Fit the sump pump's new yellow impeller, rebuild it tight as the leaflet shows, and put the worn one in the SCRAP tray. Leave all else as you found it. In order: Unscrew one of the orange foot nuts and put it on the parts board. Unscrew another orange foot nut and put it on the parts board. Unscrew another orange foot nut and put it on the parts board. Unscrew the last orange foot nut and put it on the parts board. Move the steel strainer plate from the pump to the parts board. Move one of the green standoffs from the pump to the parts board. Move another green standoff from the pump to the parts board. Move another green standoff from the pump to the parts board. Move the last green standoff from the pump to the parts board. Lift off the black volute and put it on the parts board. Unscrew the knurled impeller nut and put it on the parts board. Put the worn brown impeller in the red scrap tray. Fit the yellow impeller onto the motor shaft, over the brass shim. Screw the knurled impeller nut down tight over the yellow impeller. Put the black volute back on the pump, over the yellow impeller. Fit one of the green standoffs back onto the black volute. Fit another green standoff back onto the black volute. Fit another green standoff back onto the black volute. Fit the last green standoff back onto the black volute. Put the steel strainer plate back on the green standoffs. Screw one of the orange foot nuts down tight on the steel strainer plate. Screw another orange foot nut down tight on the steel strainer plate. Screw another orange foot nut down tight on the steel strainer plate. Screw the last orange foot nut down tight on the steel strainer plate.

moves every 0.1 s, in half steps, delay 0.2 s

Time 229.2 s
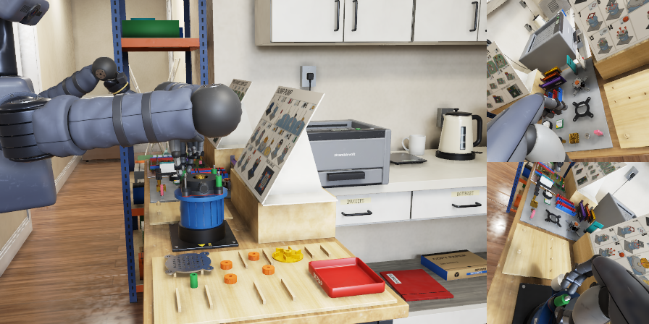C512 R463570554500600500526500597027t515526624i523568626m506568625r490540566l479539560e490522456 L423553627500600500415500448096t515512623i521394624m504394625r487393622l472396602e333538638

hold
Rt500505500i500495500m500495500
hold
R501498498t500505500i500494500m500495500
Rt500504500i500494500m500495500
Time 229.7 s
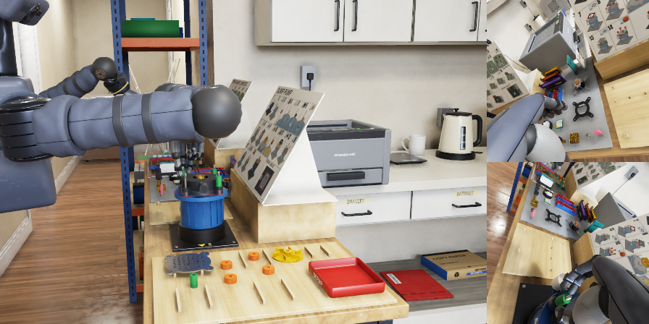C512 R463570554500600500526500597020t515530624i523564626m506564626r490540566l479539560e490522456 L423553627500600500415500448096t515512623i521394624m504394625r487393622l472396602e333538638

Rt500504500i500494500m500495500
Rt500504500i500494500m500495500
Rt500505500i500494500m500494500
Rt501500500i500498500m500494500
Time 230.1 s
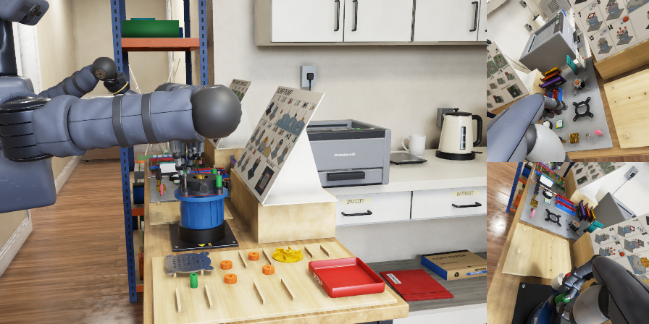C512 R463569554500600500526500596009t515534625i524558626m506558626r490540566l479539560e490522456 L423553627500600500415500448096t515512623i521394624m504394625r487393622l472396602e333538638

Rt501504499i499497499m500498499l500500499
Rt501510497i499496498m500498498r500500498l500501498
Rt500512496r500500497l501500497
Rt500510497m500497498r500500497l501501497
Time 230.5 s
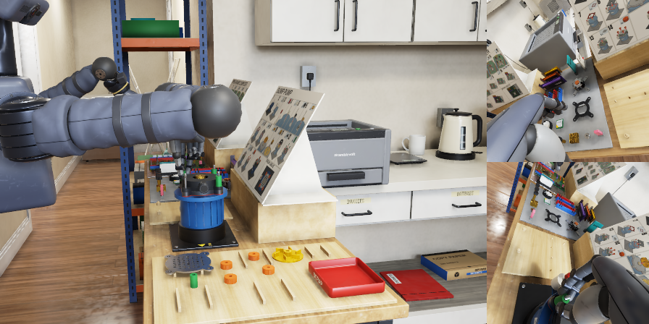C512 R463569554500600500526500596007t515534625i524556626m506556626r490540565l478539559e490522456 L423553627500600500415500448096t515512623i521394624m504394625r487393622l472396602e333538638

Ri499495498r500500497
Rr500500497l501500498
Rt501509497m500496498r500500497l500500498
Rr500500497l500500498
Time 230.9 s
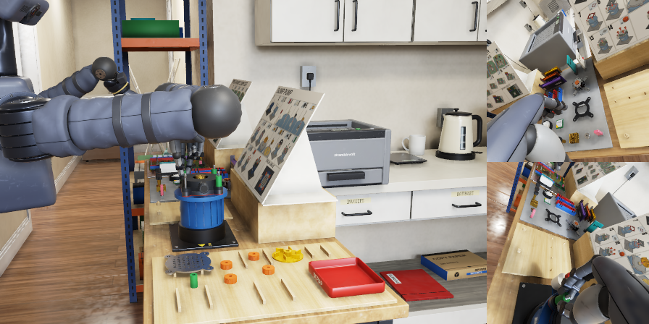C512 R463569554500600500526500596006t515535624i524556626m506557625r490540561l479540556e490522456 L423553627500600500415500448096t515512623i521394624m504394625r487393622l472396602e333538638

R500496500r500501497l500500498
R500474500m500495498l500501498
R500450500r500501498l500501498
R500446500
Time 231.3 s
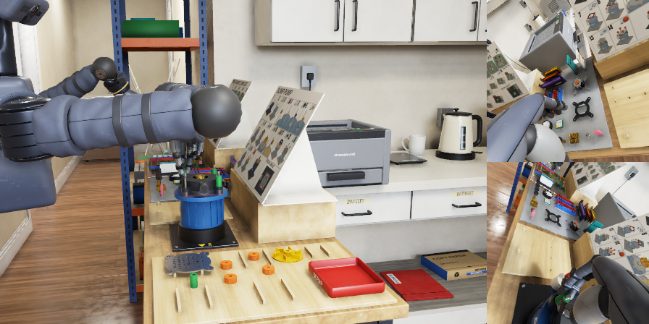C512 R463567554500600500526500596006t515535624i524556626m507557625r490541558l479540553e490521456 L423553627500600500415500448096t515512623i521394624m504394625r487393622l472396602e333538638

R500454497
R502466486t502510497r499501499l500501499
R506476468500498500500e495486462
R513482432500494500500e489496423
